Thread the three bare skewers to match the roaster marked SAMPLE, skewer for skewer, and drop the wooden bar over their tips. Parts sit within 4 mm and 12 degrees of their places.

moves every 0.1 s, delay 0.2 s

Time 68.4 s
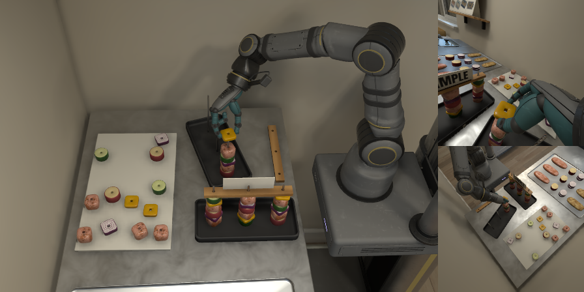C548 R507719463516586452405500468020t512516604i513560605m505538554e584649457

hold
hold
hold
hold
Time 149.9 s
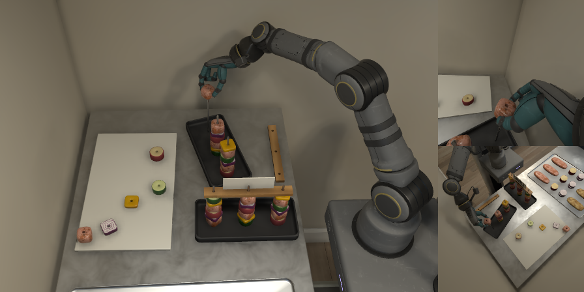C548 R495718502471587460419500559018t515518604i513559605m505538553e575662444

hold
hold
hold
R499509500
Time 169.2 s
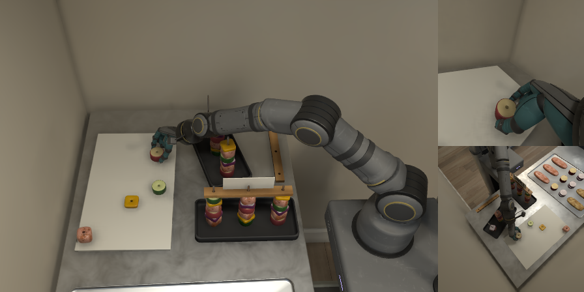C548 R459754476457587475451500587024t513513605i513564606m505537562e552675431

R500488500t501512498i501488498m500500497
R501475501t501513498i501487498
R507460505500498500500t501515497i502486497m500500497
R514450510500496500500m500500497
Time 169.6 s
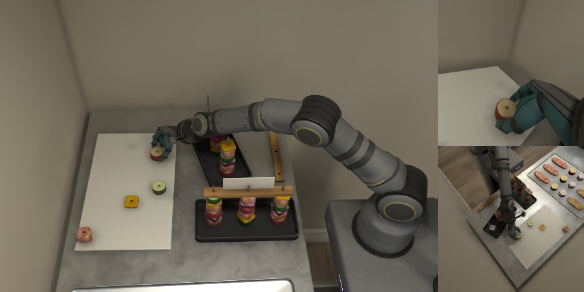C548 R459753476457587475451500587022t513514604i513562605m506537560e552675430

R524446517500494500500
R532446523500492500500i501485497m500500497e531473508
R539450527500491500500
R543453531500491500500
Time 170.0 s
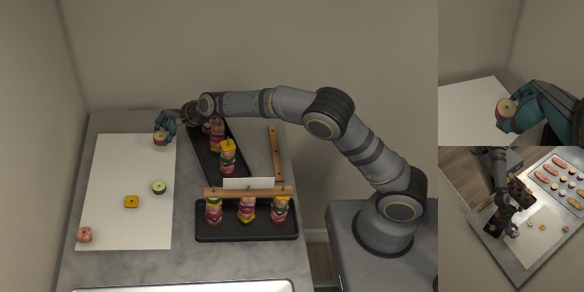C548 R464738479457587474447500585022t513515604i514562605m506537557e557668429

R546457532500492500500m500500498
R547461534500493500500
R548466534
R547473533m500501499
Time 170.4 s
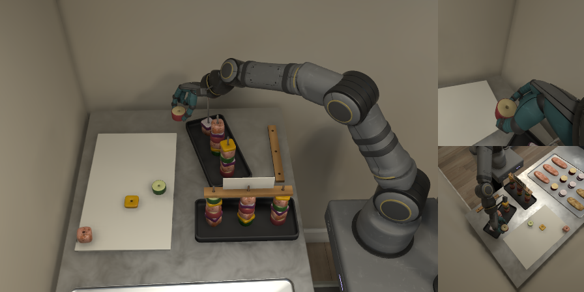C548 R477724489460587470440500580022t513515604i513562606m506537554e567661433

R540483528
R532494522
R519500513
R510501507
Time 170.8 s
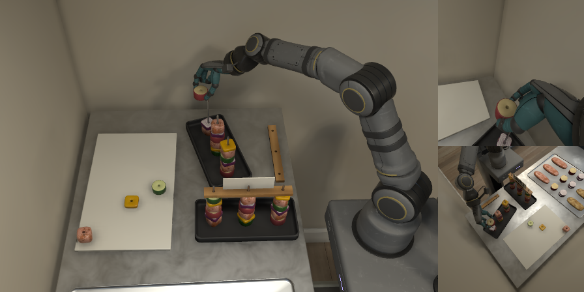C548 R491715499461587469437499578022t513515604i513562606m506538553e575657435

hold
hold
hold
hold
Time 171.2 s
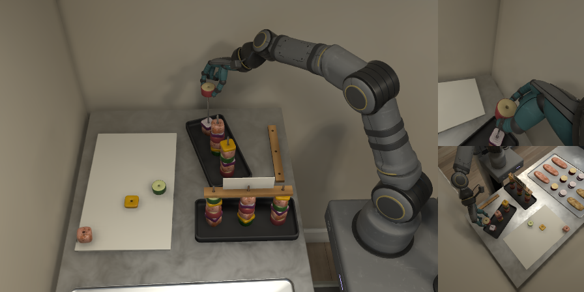C548 R495716501461587469437500578022t513515604i513562606m506538553e577657436

hold
R499501500
R499503501
R499505501
R499506501
R500506500
R500506500
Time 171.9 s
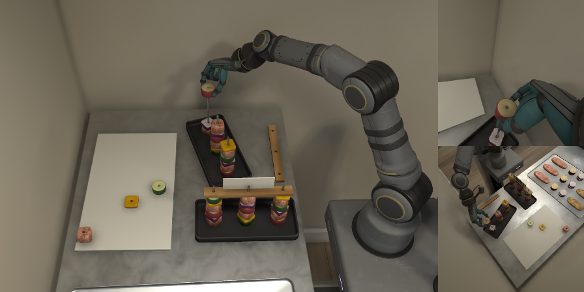C548 R495717502461587469437500578022t513515604i513562606m506538553e577657437

R500506500
R500506500
R500505500
hold
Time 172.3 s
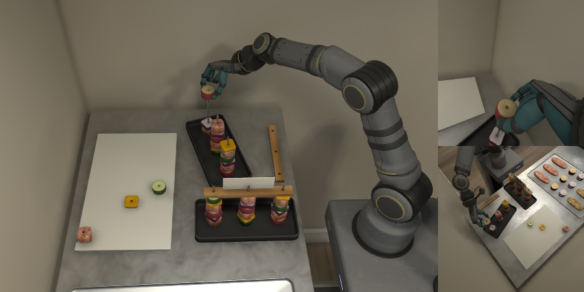C548 R495719502461587469437500578022t513515604i513562606m506538553e577658437

hold
hold
hold
R499509500
R499520500
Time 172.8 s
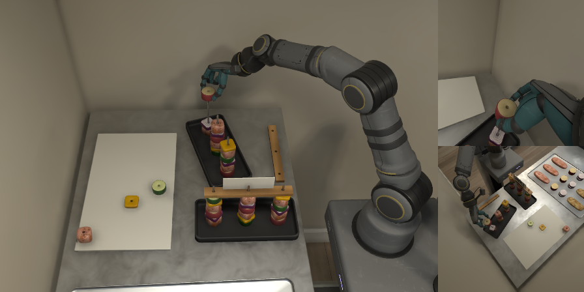C548 R495720502461587469437500578022t513515604i513562606m506538553e577658437

R500535500
R500545500
R500551500
R500549500
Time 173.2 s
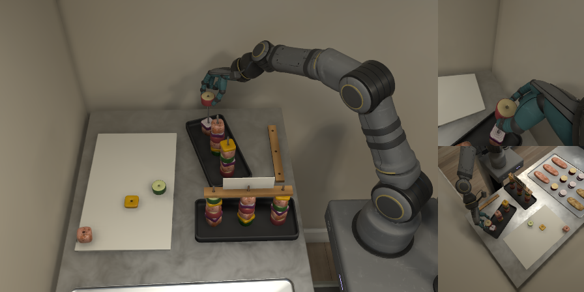C548 R495726502461587469437500578022t513515604i513562606m506538553e576659439

R500541500
R500531500
R500519500
hold
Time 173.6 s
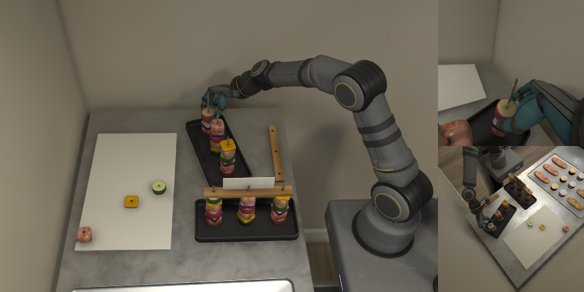C548 R495741502461587469437500578022t513515604i513562606m506538553e574663444

hold
hold
R500500500
hold
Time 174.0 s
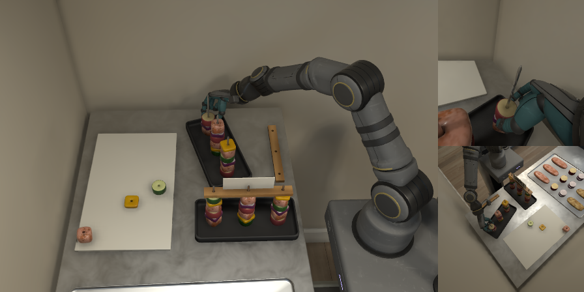C548 R495745502461587469437500578022t513515604i513562606m506538553e574664446

Rt501507499i501492499
R500501500t499500500i500499500
Rt500499500i500501500
Rt500499500i500502500
Rt500498500i500502500
Rt500498500i500503500
R499493500t500493500i500508500m500499503
R499479500t500495500i500507500m500499506
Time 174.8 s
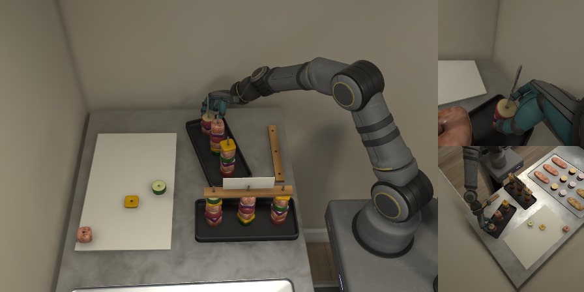C548 R495745502461587469437500578026t513513604i513564606m506538553e574664446

R500461500m500499506
R501445499499501501500i500501499m500500505
R504434498498502502500m500500504
R507428497498503502500
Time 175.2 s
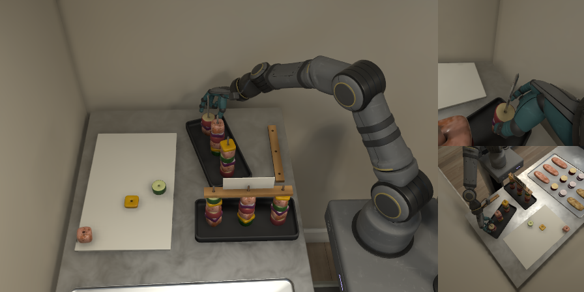C548 R495740502461587469437500578034t512507604i513572606m506537558e574663444

R502435489498503503500
R491452474498503503500
R475473462498504503500
R459492455497504503500
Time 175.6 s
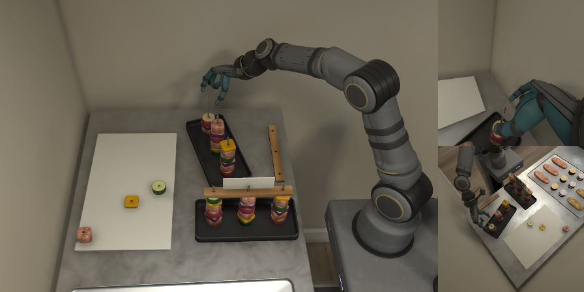C548 R496719501458585469439499580035t512507604i513571605m506536562e578657437

R448504453497504503500
R442511453497504504500
R441513452498504504500
R442513450498504504500
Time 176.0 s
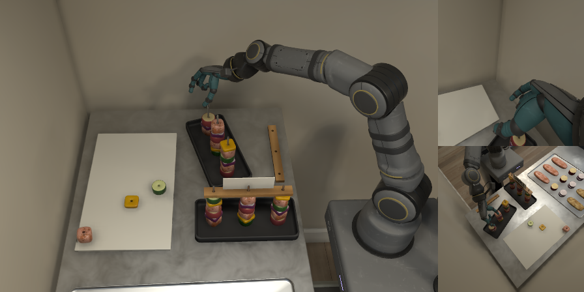C548 R486713488454583468443500582035t512507604i513571605m506536562e578654430

R444513448498504504500
R446513446498504504500
R448512444498504505500
R450513442498504505500
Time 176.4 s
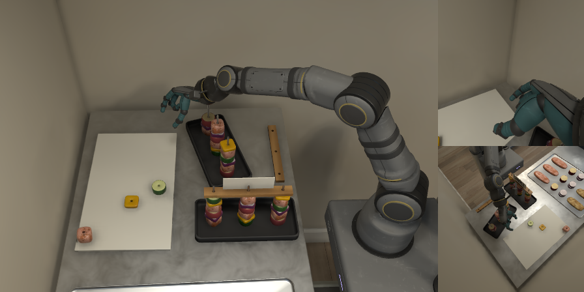C548 R468717473449580468447500585035t512507604i513571605m506537562e570657426

R453513440498504504500
R456514438498504504500
R459514436498504504500
R461516435498504504500
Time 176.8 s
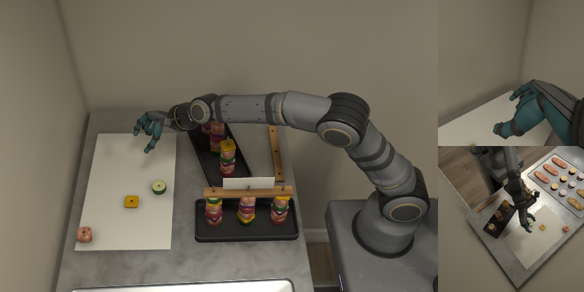C548 R452721455444577468450500587035t512507604i513571605m506537562e560663416

R463519434
R465522435499502502500
R469528437
R473535442
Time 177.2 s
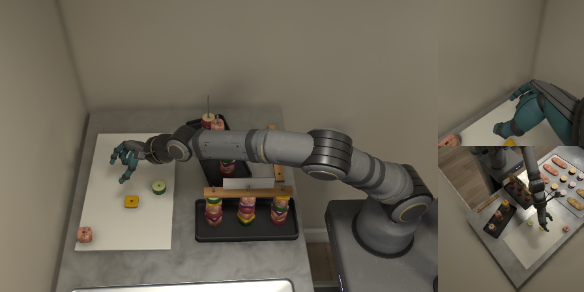C548 R439727435441574469454500589035t512507604i513571605m506537562e552672402

R479539452
R485540466
R492533481
R496521491
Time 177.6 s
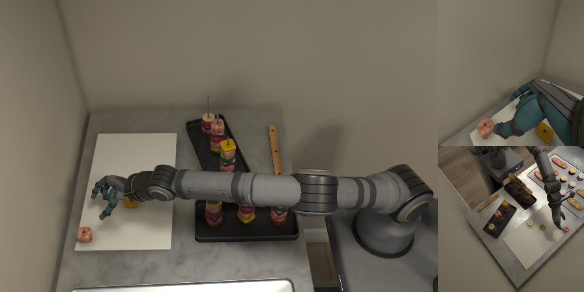C548 R430736416440574469455500589035t512507604i513571605m506537562e546686391

hold
R500503500
hold
hold
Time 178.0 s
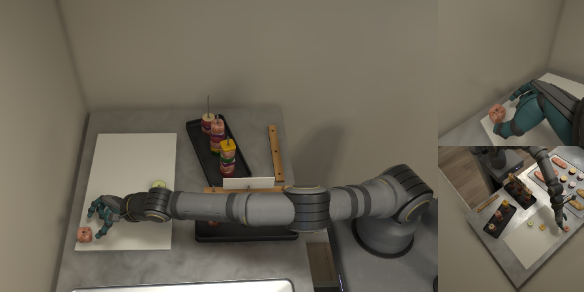C548 R427745411440574469455500589035t512507604i513571605m506537562e544693388

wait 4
R500499501
hold
hold
R493502500t500501500i500499500
R486507499
R481514498
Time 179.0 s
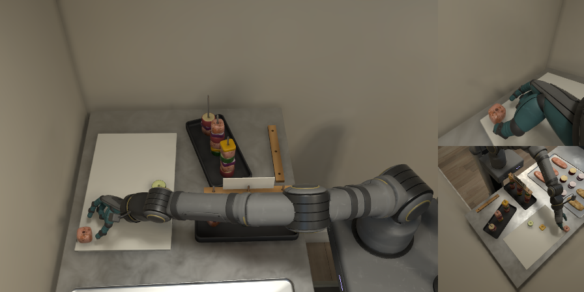C548 R427745411440573469455500589035t512507604i513571605m506537562e544693389

R481520498
R487521498
R492519499
R497513499
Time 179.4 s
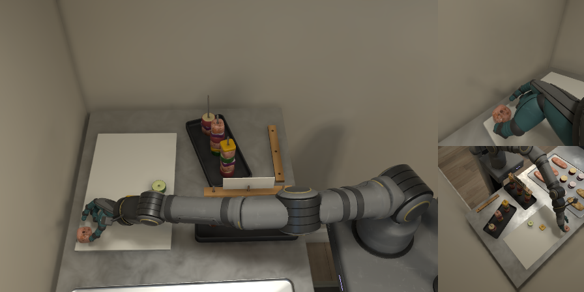C548 R423748411440574469455500589034t513508604i513571605m506537562e541701392

hold
R500503501500500501500
R500500501
hold
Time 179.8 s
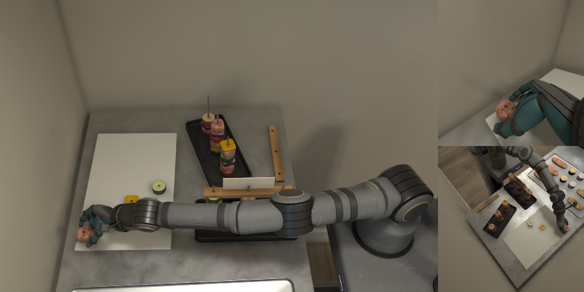C548 R421753410440574469455500589034t513508604i513571605m506537562e540707394

hold
Rt500505500i500494500
R500500500
Rt500505500i500495500
Rt500504500i500496500
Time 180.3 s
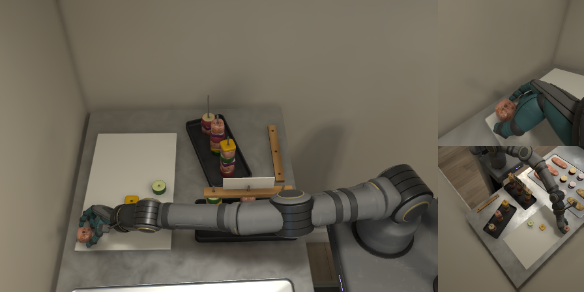C548 R421754410439573469455500589032t513508604i513569605m506537562e540707394

R501500501t500504500i500495500
Rt500504500
Rt500504500i500496500
R500498501t500503500i500498500
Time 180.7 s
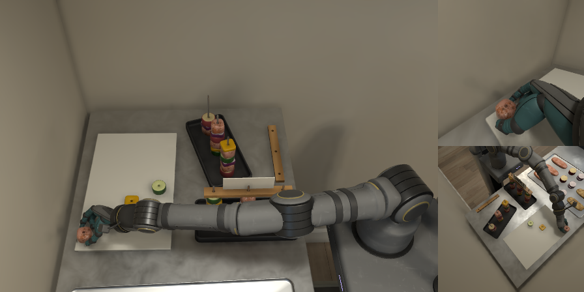C548 R421754410439573469455500589023t513514604i513563605m506537562e540707394

R501487503t500508499i500493499m500500498
R503475507t501513497i502488497m500500497
R511467522i502487497
R520466539t501514497i502486497m500500497
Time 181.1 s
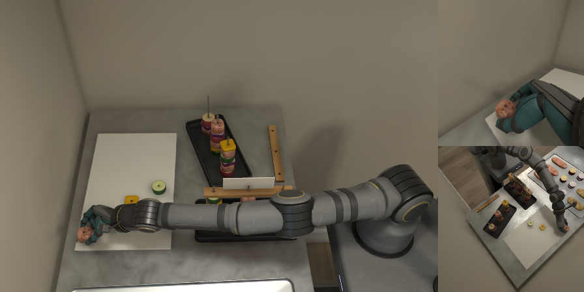C548 R421753411439573469455500589021t513515605i513562605m506537562e540706394

R528469553
R533472559m500500497
R536474561500499499500i501487497
R538475561500498499500
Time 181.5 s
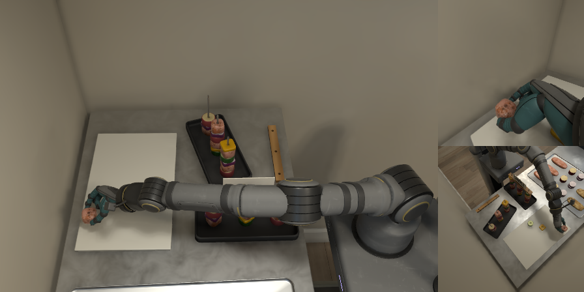C548 R425743420439573469455500589019t513517604i514560605m506537558e542693395

R539476561500497499500m500500498
R540476560500497500500
R541475559500497500500
R543475558500497500500m500501498
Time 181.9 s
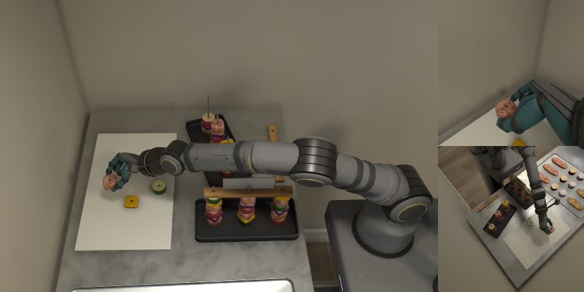C548 R437735440439573469454500589019t513517604i513560605m506537556e548676407

R544475557500496500500
R546475556500496500500
R547475555500496500500e541482538
R549476554e540485530
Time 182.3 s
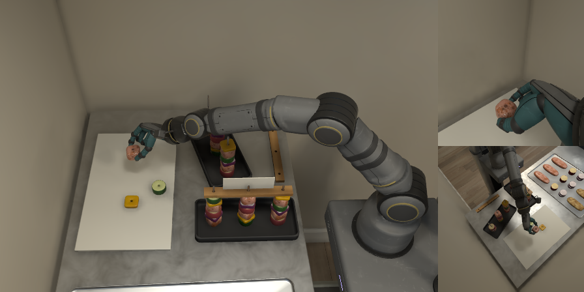C548 R450728458440573467451500587020t513517604i513560605m506537553e559665424

R551477552500497500500
R552478552500497500500
R553479551500497500500
R554481550500497499500
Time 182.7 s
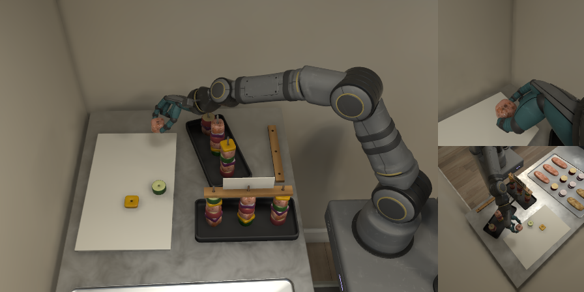C548 R465721475441573465448500586020t513517604i513560605m506538553e572659436

R555484548500497500500
R553488545
R545497538499498500500
R535505528
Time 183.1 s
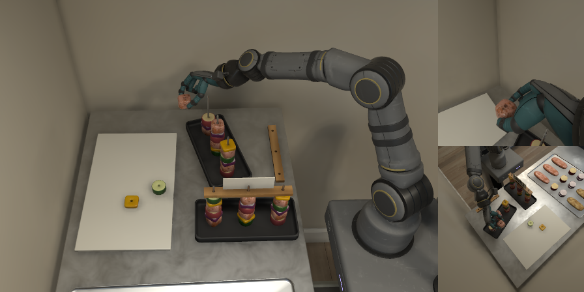C548 R482714491443573463446500584020t513517604i513560605m506538553e582657440

R521508517
hold
hold
hold
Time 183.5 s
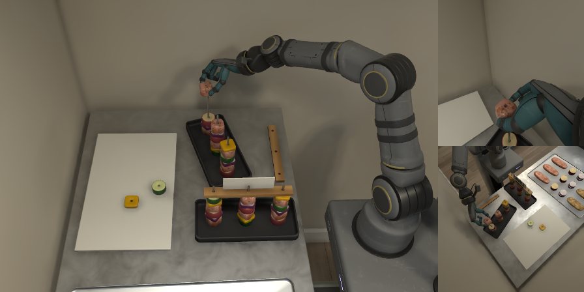C548 R495714501443573462444500583020t513517604i513560605m506538553e587657444

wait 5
R499500499
hold
Rt502513497
hold
hold
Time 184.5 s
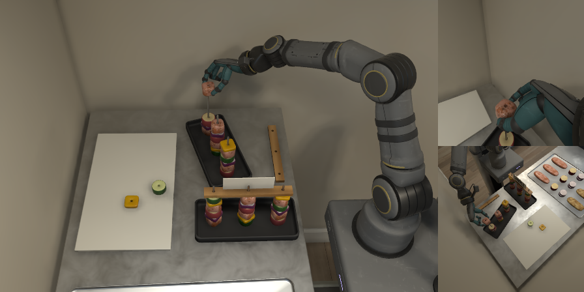C548 R495715502443573462444500583020t513517604i513560605m506538553e588657444

R499502500
R499504500
R499506500
R499506500
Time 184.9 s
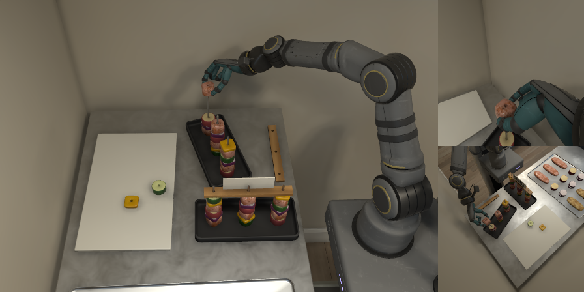C548 R495715502443573462444500583020t513517604i513560605m506538553e588657444

R499505500
R499505500
R500505500
R500506499
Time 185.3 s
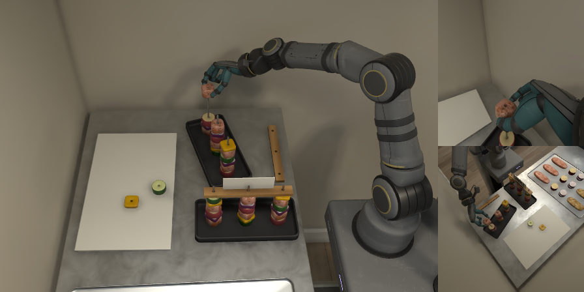C548 R495717502443573462444501583020t513517604i513560605m506538553e588658445

hold
R499503499
R499501500
hold
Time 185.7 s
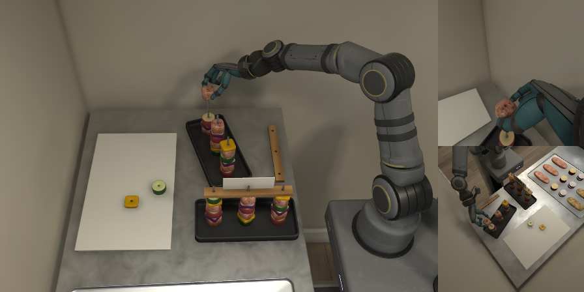C548 R495719502443573462444500583020t513517604i513560605m506538553e588658445

hold
R500511500
R500524500
R500540500
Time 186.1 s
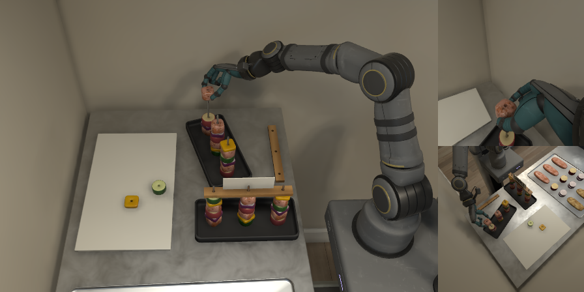C548 R495719502443573462444500583020t513517604i513560605m506538553e588658446

R500548500
R500545500
R500536500
R500522500
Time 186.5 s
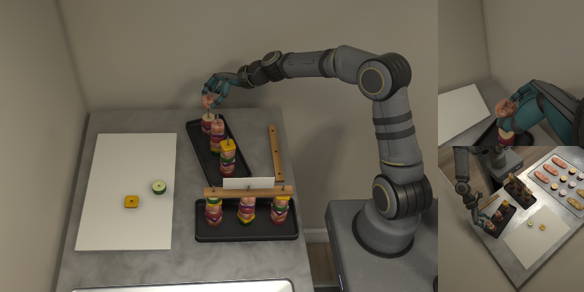C548 R495729502443573461444500583020t513517604i513560605m506538553e588661450

hold
R500505500501500500500
hold
hold
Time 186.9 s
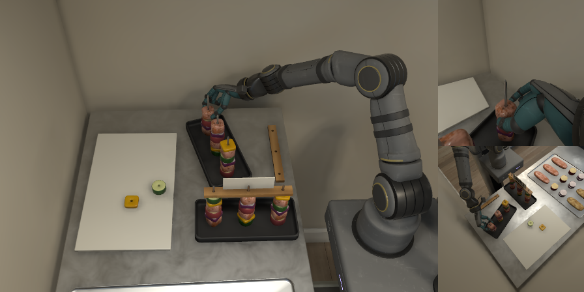C548 R495738502443573462444500583020t513517604i513560605m506538553e588665455

R499499499
hold
R499500499t500507499i500493499
Rt500499500i500499500
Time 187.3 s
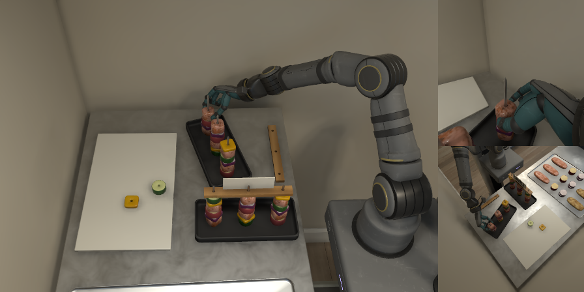C548 R495739502443573462444500583020t513517604i513560605m506538553e589665455

Ri500501500
R500501500t500499500i500501500
Rt500499500i500502500
Rt500498500i500502500
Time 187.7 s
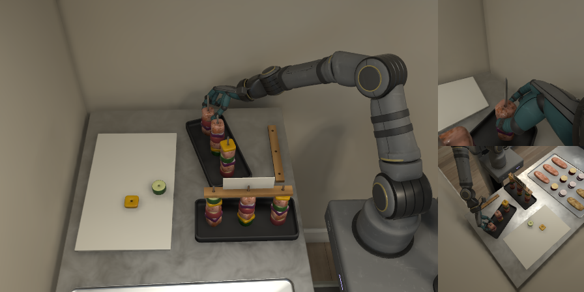C548 R495739502443573462444500583022t513515604i513561605m506538553e589665455

R499493500t500492500i500509500m500499503
R499479500i500508500m500499506
R498461498500498500500t500495500m500499506
R498446495501494499500m500500505
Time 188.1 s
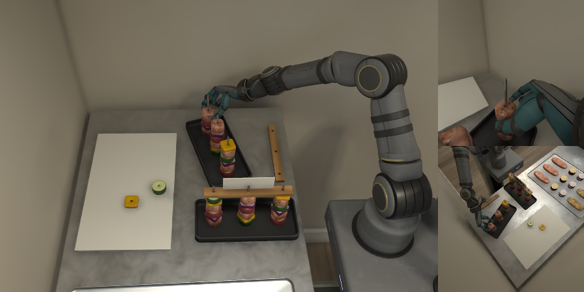C548 R495738502443573462444500583030t513510604i513568605m506537555e589665455

R494438486502489498500m500500504
R489439473504485497500
R482452458504482497500
R475473446505480497500
